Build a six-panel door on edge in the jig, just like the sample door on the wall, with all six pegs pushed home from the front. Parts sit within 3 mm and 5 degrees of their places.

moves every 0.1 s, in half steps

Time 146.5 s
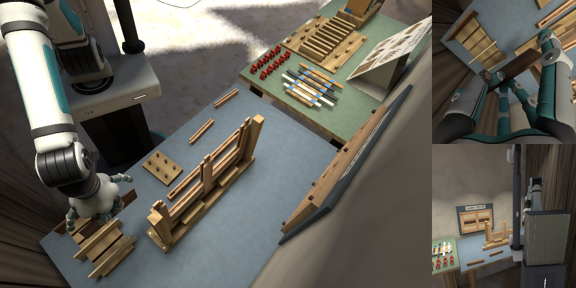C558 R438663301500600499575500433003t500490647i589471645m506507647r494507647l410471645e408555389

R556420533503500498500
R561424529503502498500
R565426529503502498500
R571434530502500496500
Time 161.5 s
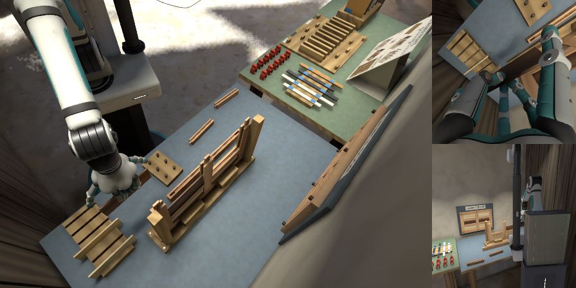C558 R447665318498600500574501433003t500491646i594469643m506508647r494508647l411471645e408552396

R579442543
R577442547500498500500
R573442552
R571442556t501512493m492492494r510488491
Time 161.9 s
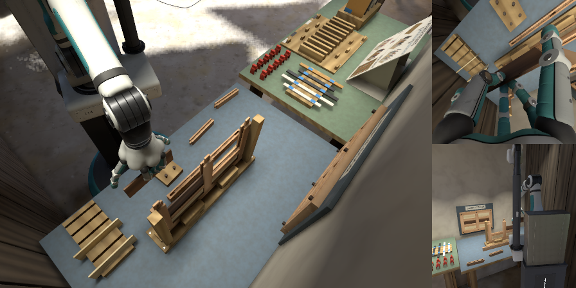C558 R464653328498600499575501434003t500491646i594469643m506508647r494508647l411471645e408551403

R566442559
R564442563
R565446560499500498500
R570454554
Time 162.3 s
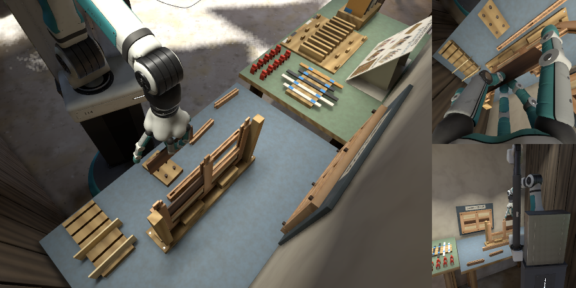C558 R477643339498600499575501434004t500491646i594469643m507508647r494508647l411471645e408550408

R578466544
R588476537500502500500
R595486535
R598492535499500498500
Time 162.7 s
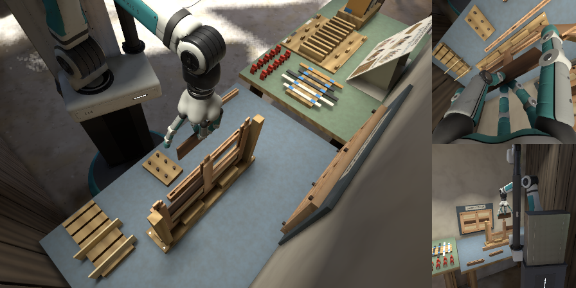C558 R499637349497600498574500433004t500491646i594469643m507508647r494508647l411471645e416552405

R592498537
R583502538499500498500
R563508533
R544512526499500498500t501512492r510487490
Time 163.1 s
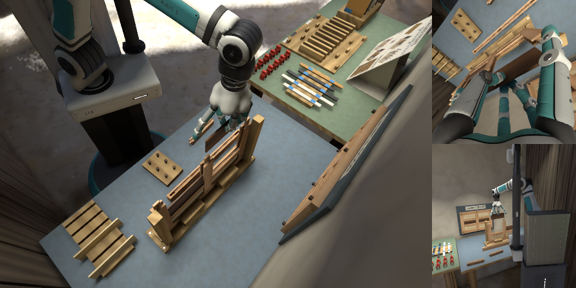C558 R515639356497600497574500433004t500491646i594469643m507508647r494508647l411471645e427555403

R522514514t501512493
R506512506t501512493
R498506501t501512493
Rt501512493
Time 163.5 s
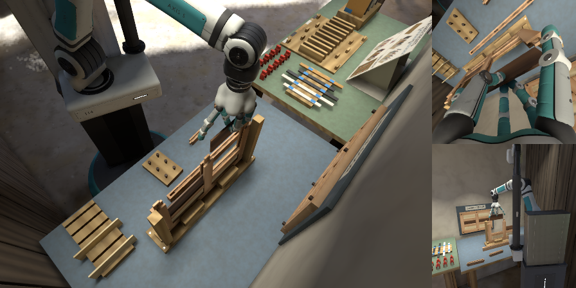C558 R518641357498600497574499433004t500491646i594469643m507508647r494508647l411471645e429556403

Rt501512493
Rt502512493r511487490
Rt502512493
Rt502512493
Rt502512493m491493494
Rt502512493
Rt502512493
Rt501512493m492490492r510487490
Rt501512493
R496496501t502512493m491490492
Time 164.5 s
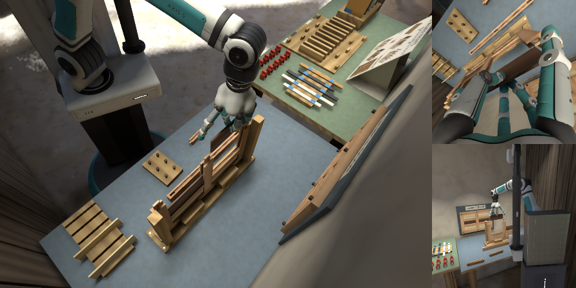C558 R518641357498600497574499433003t500490647i594469643m507508647r495508647l411471645e429556403

Rt502512493
Rt502512493
R497498502t502512493
Rt502512493
R497506502t502512493
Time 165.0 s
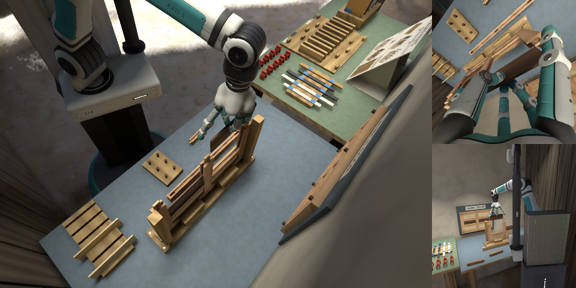C558 R517641357498600497574499433003t500490647i594469643m507508647r495508647l411471645e429556403

R492522503500502500500t502512493
R492532503501502502500t502512493
R494534502t502512493
R497530499t502512493
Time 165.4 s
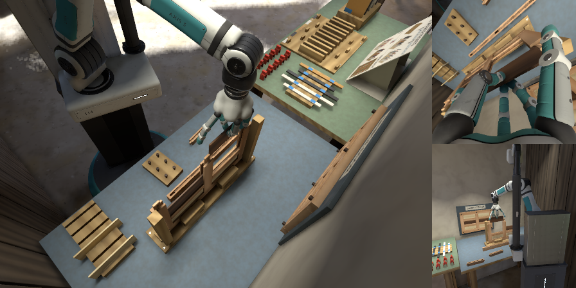C558 R517648357497600497574500432003t500490647i594469643m507508647r495508647l411471645e430557402

R501522497t502512493
R501516497t502512493r510486490
R498512501t502512493
R497506502t502512493m491491493
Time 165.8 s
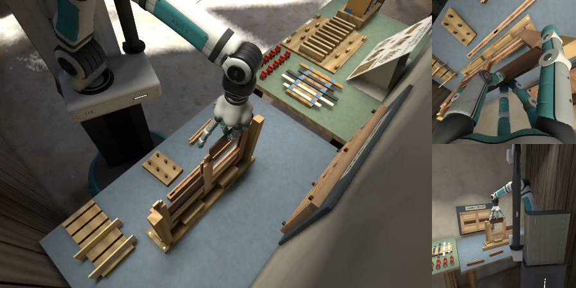C558 R517651357497600497574500432003t500490647i594469643m507508647r495507647l411471645e431558401

Rt502512493
R496498501t502512492
Rt502512492
Rt502512492
Rt502512493
Rt502513493
Rt502513493
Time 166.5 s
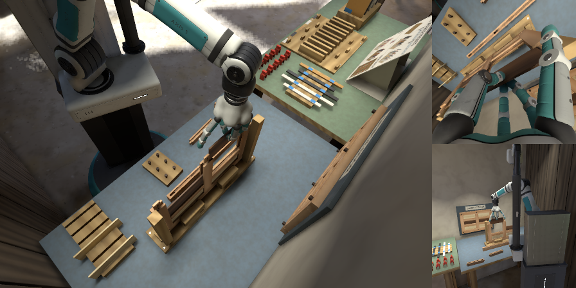C558 R517652357497600497574500432003t500490647i594469643m506507647r494507647l411471645e431558401

Rt502513493r509487490
R498506501t502513492r509486489
R498522501t502513492
R497542502t502513492
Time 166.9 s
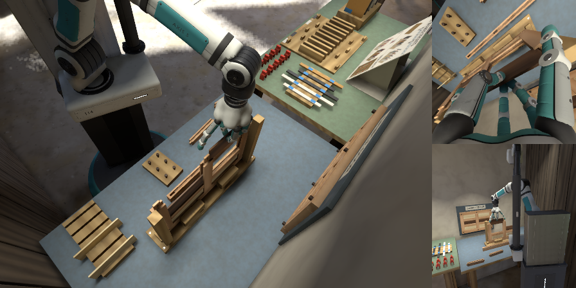C558 R517655357497600497574500432003t500490647i594469643m506507647r494507647l411471645e432558401

R497560502t502513493
R497570502498500501500t502512493
R498574501t502512492
R498570501t502513492m491492493
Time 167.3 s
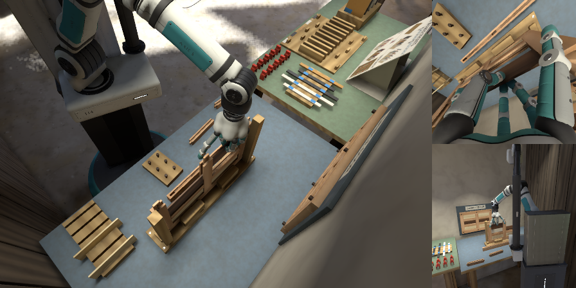C558 R517671357496600497574500432003t500490647i594469643m506507647r494507647l411471645e437561399

R496564501t502513493
R496552501t502513493
R497536502t502513493
R498522501t502513492
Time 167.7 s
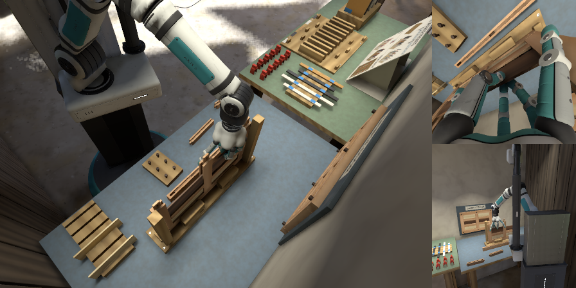C558 R517681357496600497574500432003t500490647i594469643m506507647r494507647l411471645e441564397

R498514501t502513492
R497508499t502513492
Rt502513492r509486490
R497498502t502513492
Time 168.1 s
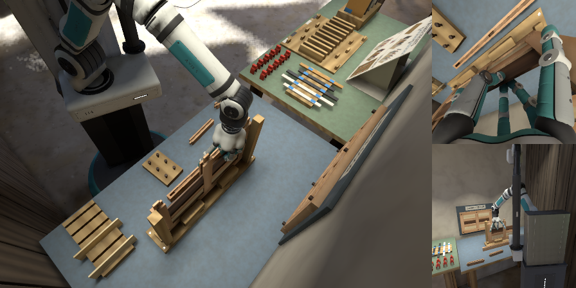C558 R517683357496600496574500432003t500490647i594469643m506508647r494507647l411471645e442565396

R497498502t502513492
Rt502512493
Rt502512493
Rt502512492
Rt502513492
Rt502513492
Rt501507496m495496496r504493495
R498496501t500500501m500499500r500499500
Rt500499500m500501500r500501500
Rm500501500
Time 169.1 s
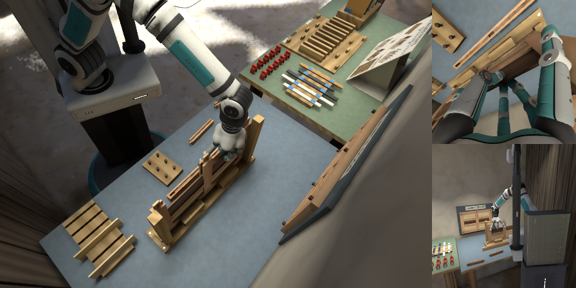C558 R517683357496600496574500432006t500488648i594469643m507509647r493508648l411471645e442564396

R497490499t500500499m500501499r500500499
R497478499t500499499m500501499r499501499
R498458501t500495499i501500499m502503499r497503499l498500499
R498436501t500491500i510497494m504506500r496506500l489496494
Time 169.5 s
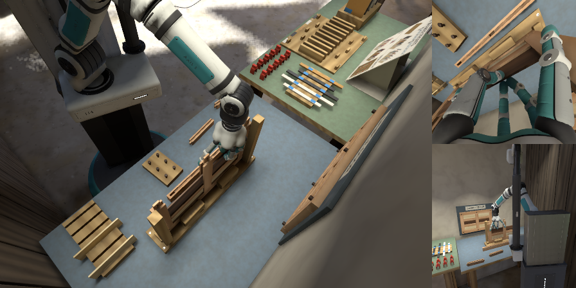C558 R517679357497600496574500432010t500487647i594469643m508510647r492510647l410471645e440563397

R498416501t500490500i511496493m506508500r494509500l484495491
R497400499t500490500i511496492m507510500r494510500l485495490
R499396506t500490500i508497494m507510500r493510500l488496491
R500404514t500489500m507510500r493510500l492497493
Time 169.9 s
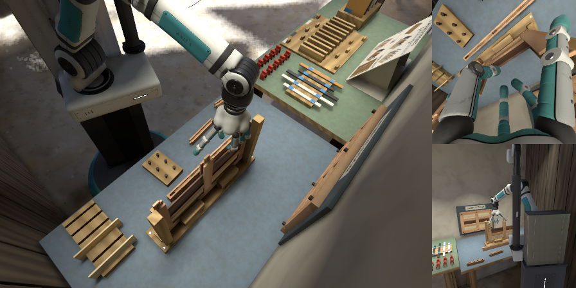C558 R517659357497600496574500432034t500474646i605466636m515520646r486520646l394465635e434559401

R504424531m505508500r494508500l494498495
R508446552500500500500i505499495
R511472574501502497500l498500498
R514496592
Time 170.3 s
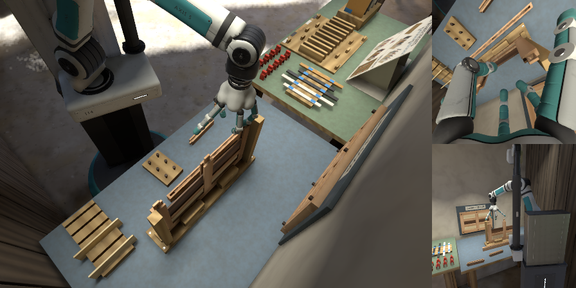C558 R520647367498600496573499432051t500466647i611464631m520527646r480527646l388463630e430556405

R515514598i502499498
R516528600502502499500
R517540594503502498500
R517550590
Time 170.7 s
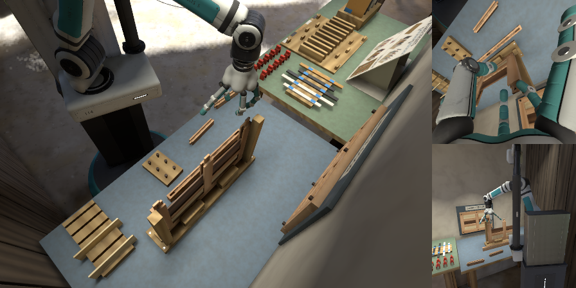C558 R524653388498600497572499431052t500466647i613463629m520527646r480528646l387464629e431556411

R516556588
R512560590502500499500
R508560591
R502560590502502496500
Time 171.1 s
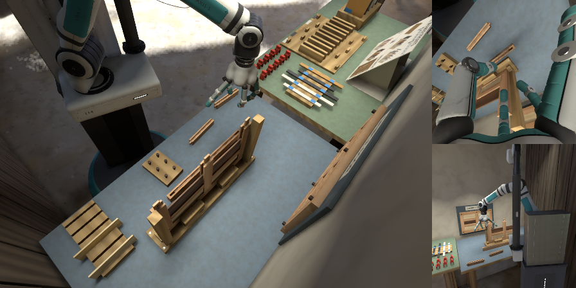C558 R527666407499600497572499431052t500466647i613463629m520527646r480528646l387464629e436558415

R498558590
R492558589
R490558589
R487558588503500501500
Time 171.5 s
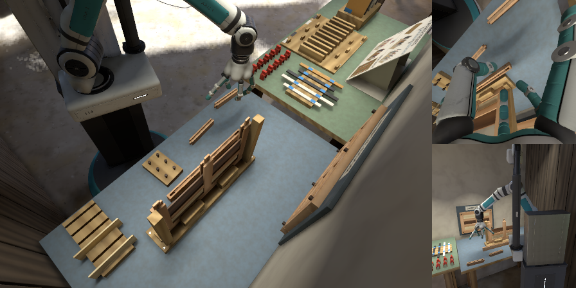C558 R527679426500600498572498430052t500466647i613463629m520527646r480528646l387464629e441561421

R486560587503502501500
R488566583502502499500
R490570579
R494574574503502498500
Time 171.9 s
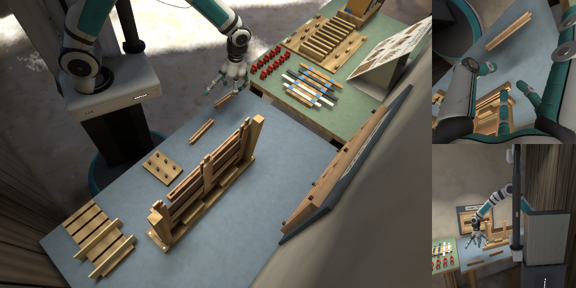C558 R525693444500600498571499430052t500466647i613463629m520527646r480528646l387464629e448566429

R495572568
R494564559
R495550547
R496534529
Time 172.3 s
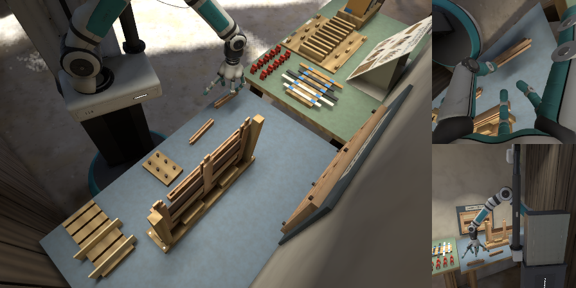C558 R524707457500600499570499429052t500466647i613463629m520527646r480528646l387464629e455573436

R497518517
hold
R497498499502502499500
hold
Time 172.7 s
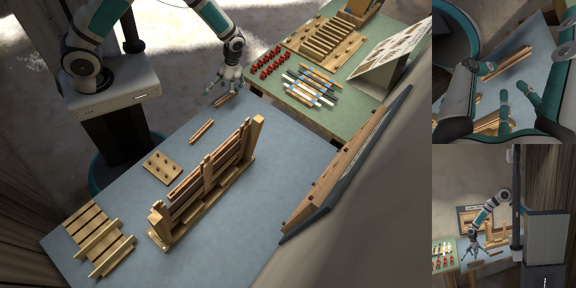C558 R524710460500600499570499429052t500466647i613463629m520527646r480528646l387464629e456574437

R499498498
hold
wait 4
R501498497
hold
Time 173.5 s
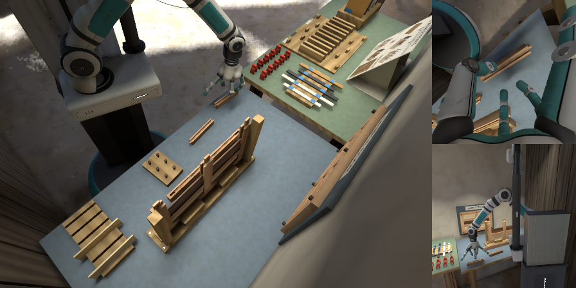C558 R524710459501600500570499428052t500466647i613463629m520527646r480528646l387464629e456574437

hold
hold
R497514499t500503500m499498500r502498500
R497530499500498500500t500507500m497495500r504495500
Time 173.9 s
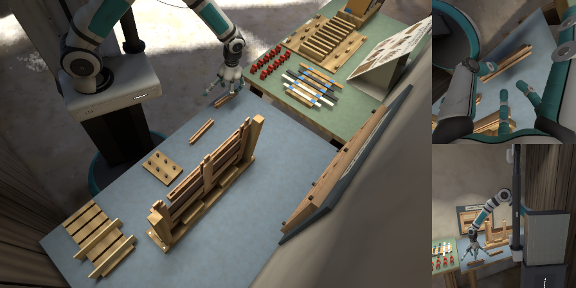C558 R524711459501600500570499428051t500467647i613463629m520527646r480527646l387464629e456574437

R497544499t500510500m495492500r506492500
R497550499t500511500m493491500r507491500
R497546499t500511500m493491500r507490500
R497538499t500511500m493491500r507490500
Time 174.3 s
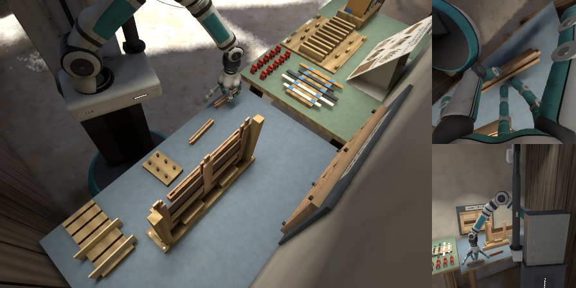C558 R524722459500600500570500429025t500481647i613463629m512517647r488517647l387464629e461580439

R499528498t500505500m493491500r506491500
R499520498t500501499m500499499r501499499
Rt500506496i498501502m499496497r501496497l502500502
Rt500512493i496502504m498494495r502493495l505501504
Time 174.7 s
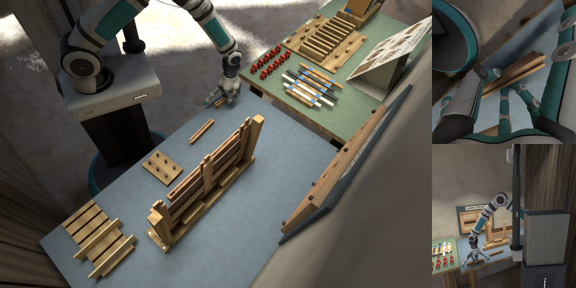C558 R524725459500600500570500429019t500482647i612464630m509515646r491515647l388464630e463583440

R497500499t500515492i494502505m497491495r504490494l506502505
Ri494502505l506502505
Ri494502505m497490496l506502505
Ri494502505m498490495r503490495l506502505
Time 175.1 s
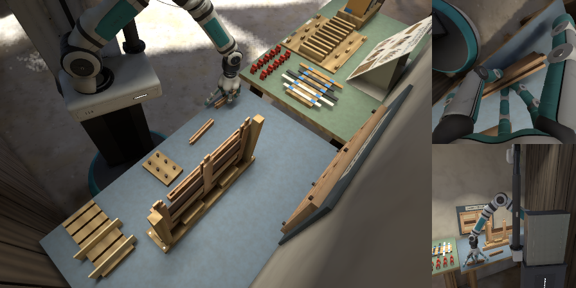C558 R524725459500600500570500429017t500484646i606466635m509515646r492514646l394466635e463583440

R499490498i494502504l506502504
R497480499t500513493i494502504r502490495l506502504
R500466500i493502504r502489495l506502504
R500456500i493502504m499490496l507502504
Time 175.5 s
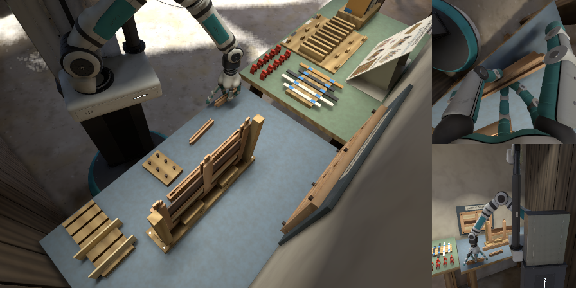C558 R524721459501600500570499429017t500483647i597468641m509514646r491514646l402468641e461580439

R497454499i493502504l507502504
R497460499i493502503r501489495l506502503
R499476498i495502503l505502503
hold
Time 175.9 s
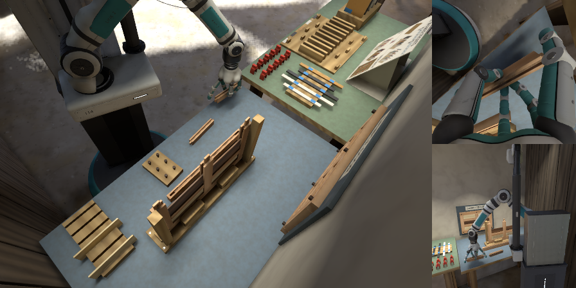C558 R524714459500600500570500429017t500483647i590471644m509514646r491514646l409470644e458576438

hold
R498498501
Rt500514492m500490495r501489495
hold
R498494494
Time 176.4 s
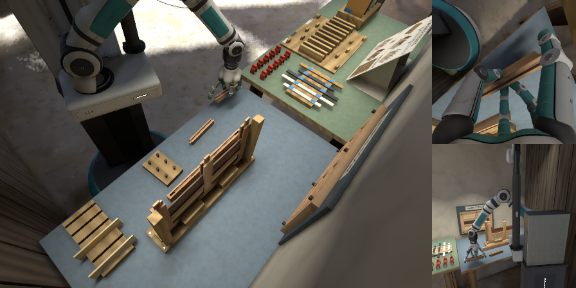C558 R524714460500600500570500429017t500483647i589471645m509514646r491514646l411471645e458576438

R501486487
R504470473m501489496r500488495
R507452457500498500500
R506438441498498501500
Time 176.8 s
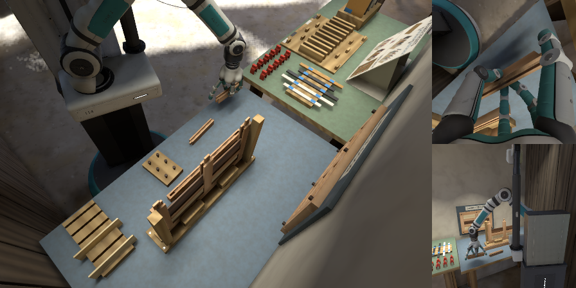C558 R525709454500600500571500429017t500483647i589471645m510514646r491514646l411471645e455573435

R504428430
R499422423m501490496r499489495
R495420421498498501500
R494422422
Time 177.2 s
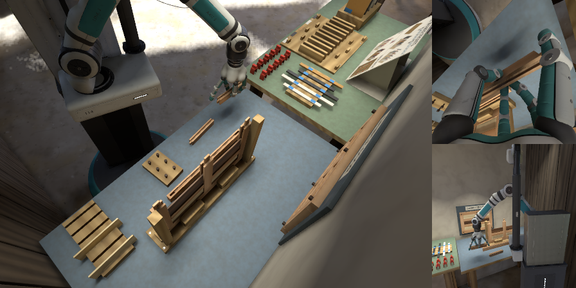C558 R525693439500600499571499430017t500483647i589471645m510514646r491513646l411471645e447565426

R491424422497498502500
R494426420r498489496
R501428420498498504500
R508430418
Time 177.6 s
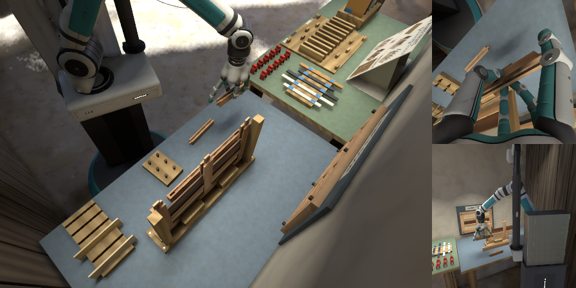C558 R524679424499600498572499431017t500483647i589471645m510514646r491513646l411471645e439560420

R513434415497498502500
R514434413497498502500
R511434413t500515492m502490497r498489496
R506434412497498502500
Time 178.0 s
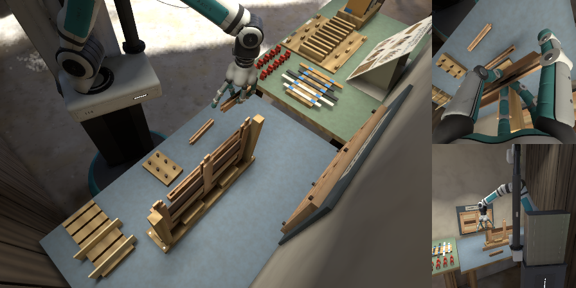C558 R527663403497600497573500432017t500483647i589471645m510514646r491513646l411471645e436558414

R501432412497498502500
R495432414498498504500
R490432413
R484440412
